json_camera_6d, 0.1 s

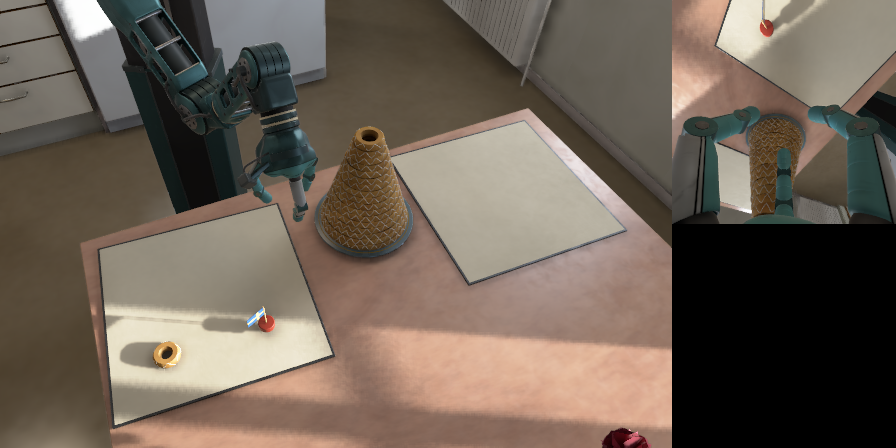R -83 -46 954, 0 63 78, -39 -72 58, 65, tips 0 -41 152, 35 20 153, -35 20 152. Base. Camera 948, 0 -63 -78
{"arm": {"position": [-0.083, -0.046, 0.954], "rotation": [-0.921, 0.301, -0.247, -0.389, -0.717, 0.578], "gripper": 0.065, "thumb": [0.000, -0.041, 0.152], "index": [0.035, 0.020, 0.153], "middle": [-0.035, 0.020, 0.152]}, "base": [0.000, 0.000, 0.000]}

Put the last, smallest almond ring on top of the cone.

{"arm": {"position": [-0.120, -0.004, 0.959], "rotation": [-0.953, 0.233, -0.193, -0.302, -0.739, 0.602], "gripper": 0.065, "thumb": [0.000, -0.041, 0.152], "index": [0.035, 0.020, 0.153], "middle": [-0.036, 0.020, 0.152]}, "base": [0.000, 0.000, 0.000]}
